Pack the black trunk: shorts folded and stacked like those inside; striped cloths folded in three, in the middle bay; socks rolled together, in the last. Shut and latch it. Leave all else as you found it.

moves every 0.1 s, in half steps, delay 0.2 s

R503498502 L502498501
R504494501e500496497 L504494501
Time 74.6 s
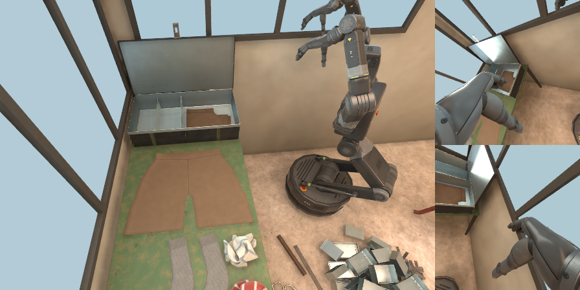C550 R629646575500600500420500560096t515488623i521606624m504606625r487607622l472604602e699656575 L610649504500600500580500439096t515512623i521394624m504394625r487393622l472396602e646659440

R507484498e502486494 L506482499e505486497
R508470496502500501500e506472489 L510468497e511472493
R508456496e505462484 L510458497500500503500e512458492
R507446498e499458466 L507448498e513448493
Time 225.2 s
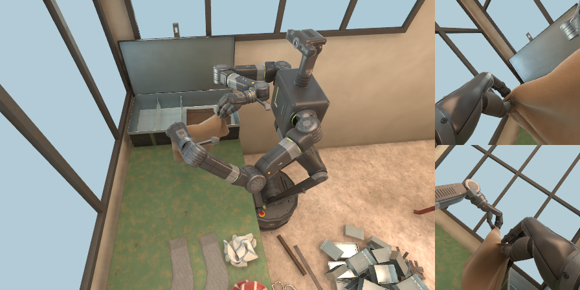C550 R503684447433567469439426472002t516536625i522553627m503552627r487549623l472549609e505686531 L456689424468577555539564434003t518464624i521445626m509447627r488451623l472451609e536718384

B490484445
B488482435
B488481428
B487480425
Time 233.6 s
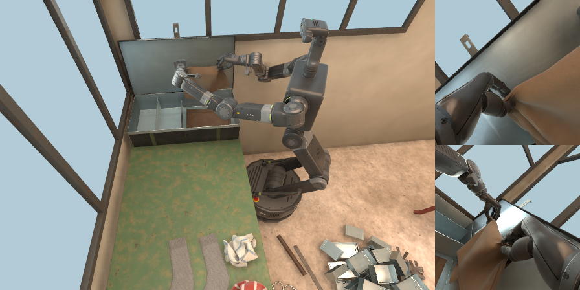C550 R502700568436572527426433503002t515536625i522553626m503552627r487548623l472549609e582733602 L448705569496575567506567426003t519464624i521445626m509447627r487451622l472451609e512703480

R502556501500500490500 L502556501493498499500
R502558501499500489500 L504560501493500499500e502506501
R500550500499500492500 L503550500494500501500e498500499
R500534500499500494500 L501534496497500500500
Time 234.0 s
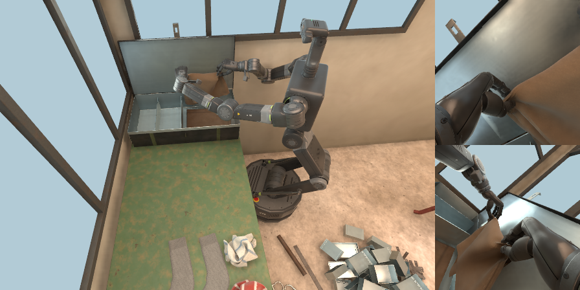C550 R502712569441576528422438503002t515536625i522553626m503552627r487548623l472549609e588738603 L448717570495577563506563423003t519464624i521445626m509447627r487451622l472451609e514706481

R501518498m502486492 L502516497498500499500
R502504497501500498500
R502498497
L502496497
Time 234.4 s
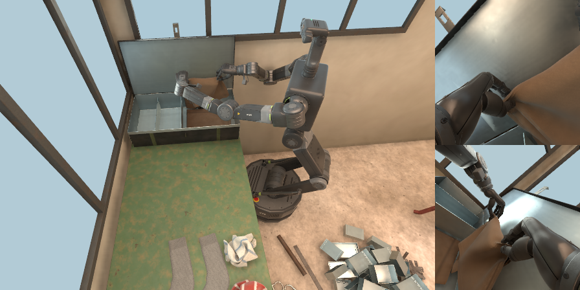C550 R501719570444578528420441504002t516536625i522553626m504552627r487548623l472549609e592740603 L448724570496579561506562421003t519464624i521445626m509447627r487451622l472451609e514707481

hold
hold
hold
R501496496 L504496495
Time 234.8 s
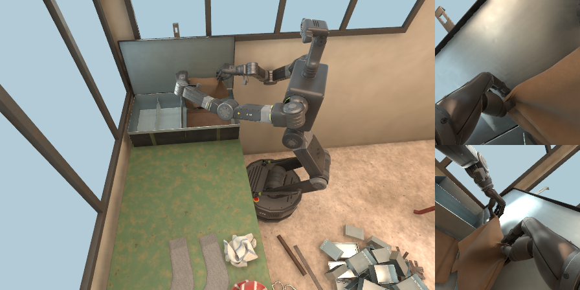C550 R501719570444578528419441504002t516536625i522553626m505552627r487548623l472549609e592740603 L448724570496579561506561421003t519464624i521445626m509447627r487451622l472451609e514706481

R499496494 L503496492
L502496494
hold
hold
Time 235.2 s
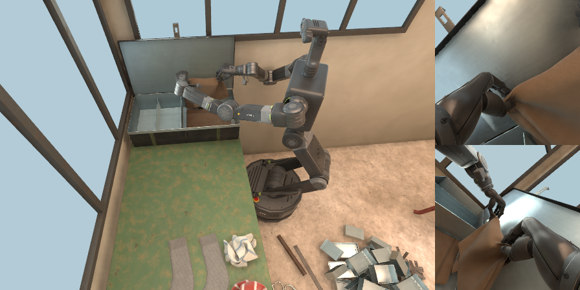C550 R501719569444578528419441504002t516536625i522553626m505552627r487548623l472549609e591740603 L448724570496579561506561421003t519464624i521445626m509447627r487451622l472451609e514707480

hold
hold
R503506492500500497500 L503504492
R503514487 L504514488499500502500
R503526480498500496500 L505524481497500500500
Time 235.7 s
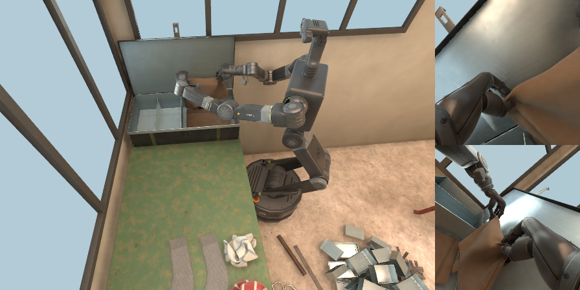C550 R501719569444578528419441504002t516536625i522553626m505552627r487548623l472549609e591740603 L448724570496579561506561421003t519464624i521445626m509447627r487451622l472451609e514707481

R503532477498500496500 L505530478496500499500
R504536473499500494500 L506534474
R504534473499498494500 L506534474496500499500
R505532471498498493500 L504534470494500501500
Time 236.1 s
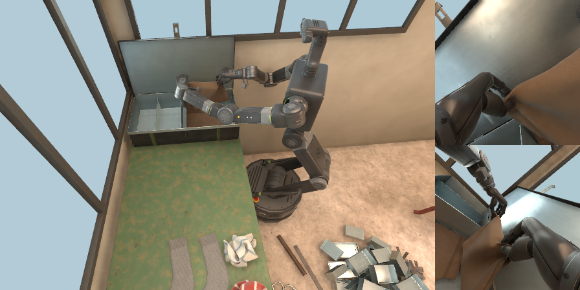C550 R502725565447580527418444504002t516536625i522553626m505552627r487548623l472549609e592743601 L448730566495580560506560420003t519464624i521445626m509447627r487451622l472451609e514711478

R505532468496498492500 L505530468493500499500
R503532467496498492500 L508532468491500498500
R505530465496498492500 L506528467491500498500
R505528465495498491500 L506528464490500500500
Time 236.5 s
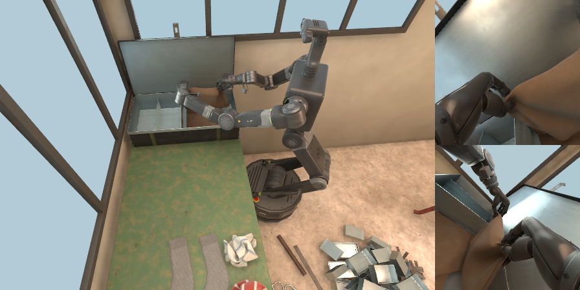C550 R502732559450583525415448504002t516536625i522553626m505552627r487548622l472549609e592746597 L449737560496583556506556418003t519464624i521445626m509448627r487451622l472451609e515717474

R504524463496498489500e488506480 L504524463490502500500
R506522461496498489500e483504479 L507522462488502498500
R505520458496498489500 L506518461488500498500
R505518458496498489500 L508518458487500500500
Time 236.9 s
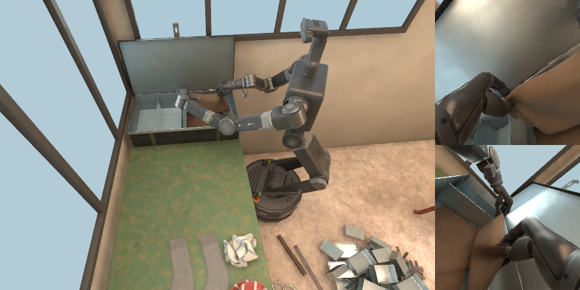C550 R503739552456587522411454504002t516536625i522553626m505552627r487548622l472549609e591748592 L450743553496586550506550414003t519464624i521445626m509448627r487451622l472451609e515721469

R505514458495498491500 L507514459487500500500
R505510465496498492500 L506510467490500500500
R506508474498498493500 L506508474493500499500
R504502485 L506502487
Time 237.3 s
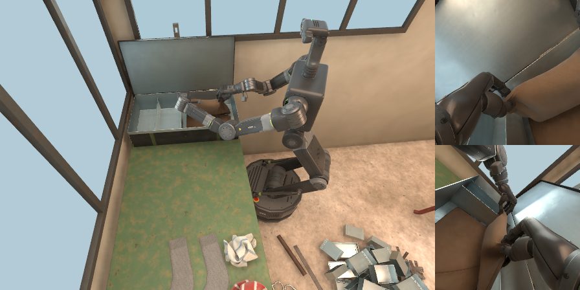C550 R504743544462591518408460504001t516536625i522553626m505552627r487548622l472549609e588750587 L451747545496590542507543410003t519464624i521445626m509448627r487451622l472451609e515724462

R504500495498500499500 L502498494498500499500
hold
hold
hold
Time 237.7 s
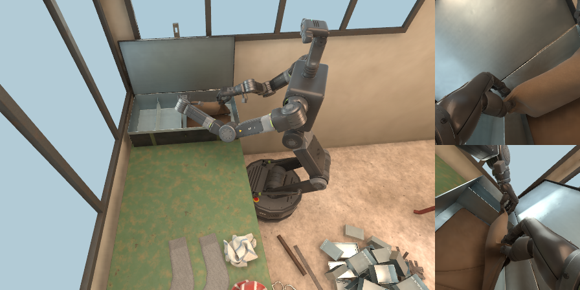C550 R504744541464592517407462504001t516536625i522553626m505552627r487548622l472549609e586750584 L451748542497591541507541409003t519464624i521445626m509448627r487451622l472451609e515726460

R503496500
hold
R502496501 L502496501
hold
L502498501
L502498501
hold
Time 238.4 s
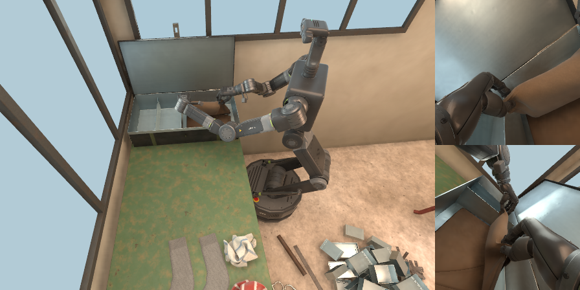C550 R504744541464592517407462504001t516536625i522553626m505552627r487548622l472549609e586750584 L451748542497591541507541409003t519464624i521445626m509448627r487451622l472451609e515725460

hold
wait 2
R505502494500500497500 L503500492497500500500
R506506487498500493500 L506504487494500501500
R506512477497500490500 L509510476490502500500
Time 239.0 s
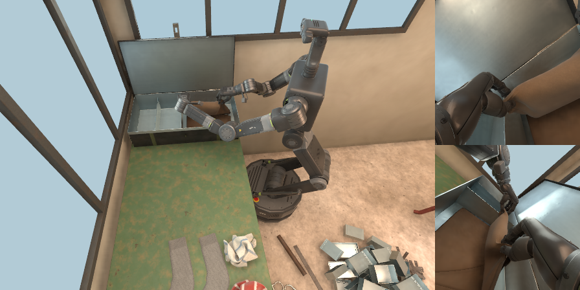C550 R504744541464592517407462504001t516536625i522553626m505552627r487548622l472549609e586750584 L451748542497591541507541409003t519464624i521445626m509448627r487451622l472451609e515725460

R505514471496500489500 L510512472487502500500
R505518468496498486500 L509514469486502499500
R505518468494498485500 L509516469486502499500
R506520469494498485500 L510516472486504499500
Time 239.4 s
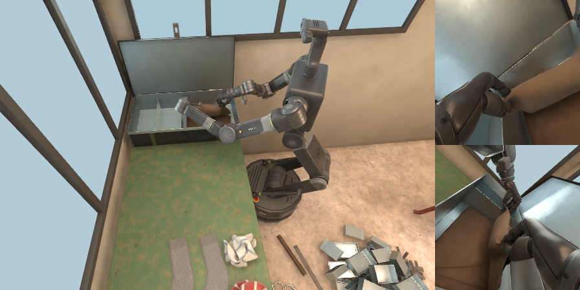C550 R505747536470594515405469505001t516536625i522553626m505552627r487548622l472549609e585751581 L452751537497594534506534406003t519464624i521445626m509448627r487451622l472451609e515726458

R506520469494498485500 L510516472484504500500
R508520471494500485500 L510514472484502500500
R505518471494500485500 L510516472484502498500
R506522469494500485500 L508518473483502499500
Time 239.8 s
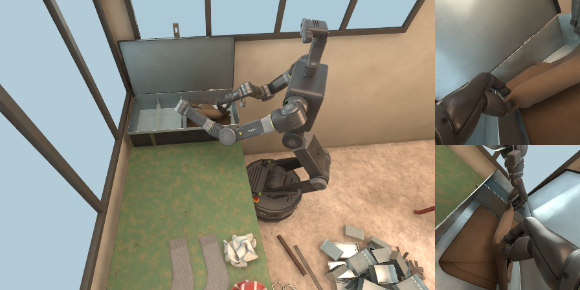C550 R506752530480597511402480504001t516536625i522553626m505552627r488548622l472549609e583752575 L454755531498597524504524403003t519464624i521445626m509448626r487451622l472451609e515726454

R505522471492498484500e489498481 L508516473483502499500
R507522472492500484500 L510516475482500501500
R506520474494500482500 L509518476480500499500
R507522472492500481500 L509518476481502498500
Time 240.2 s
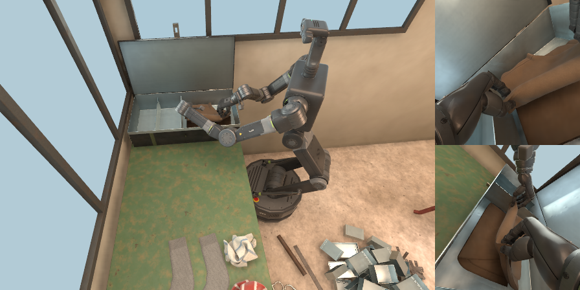C550 R507756523491599506401491505001t516536625i522553626m505552627r488548622l472549609e581752570 L455759525500599513503513401003t519464624i521446626m509448626r487452622l472451609e515726452

R506522474492500484500 L506516477483502499500
R505520478493500487500e493498487 L508514481486500499500
R504514485496500489500e491494498 L506508487489500501500
R503504492 L505504494
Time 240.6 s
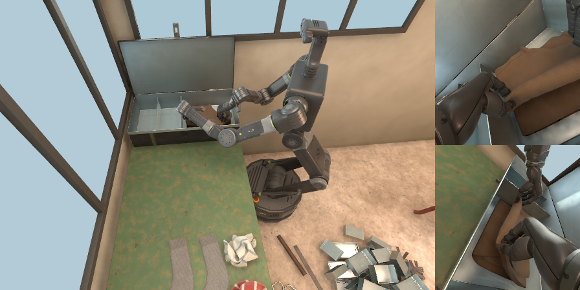C550 R508762518503600501400503505001t516536625i522553626m505552627r488548622l472549609e579752565 L456763519500600500502500400003t519464624i521446626m509448626r487452622l472451609e515726450

hold
hold
hold
hold
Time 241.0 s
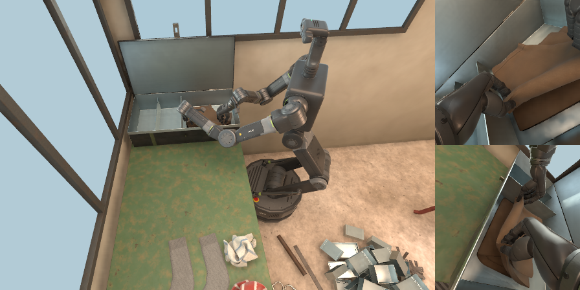C550 R509763516507600500400507505001t516536625i522553626m505551627r488548622l472549609e578751565 L457765518500600497502497400003t519464624i521446626m509448626r487452622l472451609e515726449

L502496501
R503498502
R503500502
L503496502498500499500
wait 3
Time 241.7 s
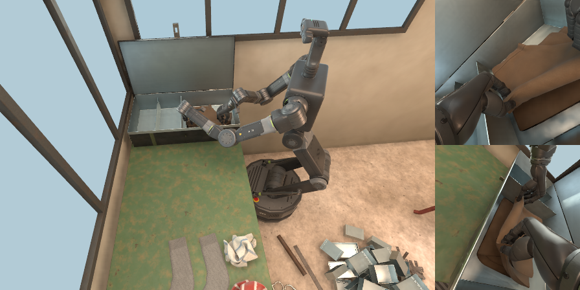C550 R509763516507600500400507505001t516536625i522553626m505551627r488548622l472549609e578751565 L457764518500600496502496400003t519464624i521446626m509448626r487452622l472451609e515726450

R502500497500500497500e493494505 L501500498497500500500
R502504494499500494500e489490507 L502504494494500501500
R502508494499500494500e487490507 L502508494493500499500
R503508492498500493500e488490506 L503508492493500499500
R503508492499500492500e488490506 L502506494494500501500
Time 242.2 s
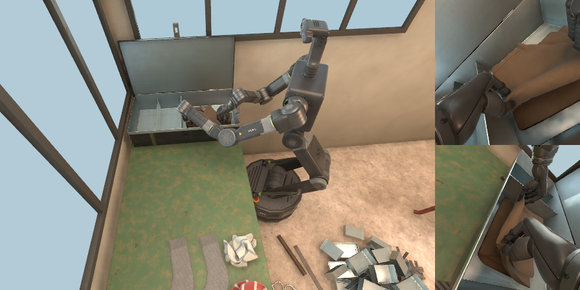C550 R509764516508600500400508505001t517536625i522553626m505551627r488548622l472549609e577750565 L457765518500600495502495400003t519464624i521446626m509448626r487452622l472451609e515725450

R503504492e489488504 L502504494494500501500
R502504497e493494502 L504504495
R503500500500500497500 L503500500497500500500
hold
